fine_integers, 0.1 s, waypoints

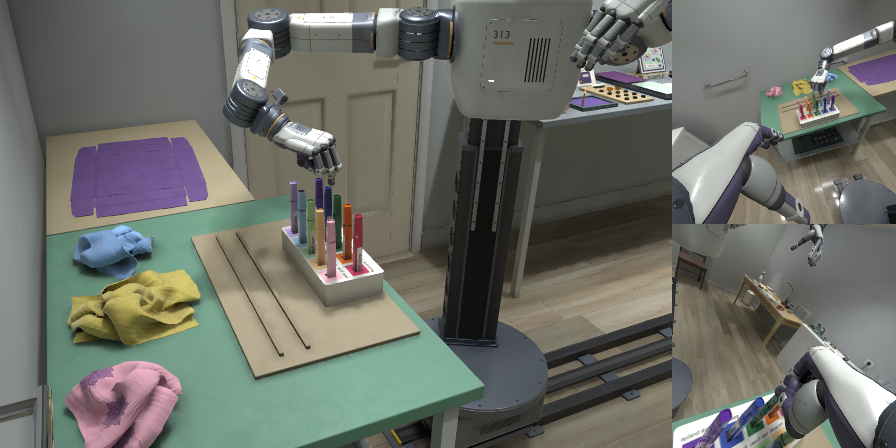R 401 -394 997, 1 34 -94, 28 90 33, 0, tips 21 44 80, 17 46 124, 6 43 74, -10 40 66, -22 39 59. L 400 80 1254, -30 -16 -94, -60 80 6, 96, tips 15 12 123, 21 -106 124, 4 -106 125, -13 -107 122, -28 -104 102. Base. Camera 1503 -285 1456, -89 -8 -45, -9 100 0
40082,-39379,99690,-4398,-30205,-5378,0,2085,4432,8035,1747,4623,12388,613,4342,7428,-1012,4010,6575,-2207,3893,5926,39960,7982,125438,9006,-26427,818,9600,1503,1198,12309,2110,-10565,12424,401,-10618,12530,-1254,-10691,12154,-2814,-10436,10223,0,0,0

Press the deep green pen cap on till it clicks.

42190,-38170,99232,-4280,-30301,-5409,0,2207,4499,8095,1702,4791,12409,612,4342,7418,-986,4012,6653,-2203,3846,5984,40094,7924,125355,9032,-26453,799,9600,1501,1197,12309,2110,-10565,12424,401,-10618,12530,-1255,-10691,12154,-2815,-10436,10223,1,-6,-4
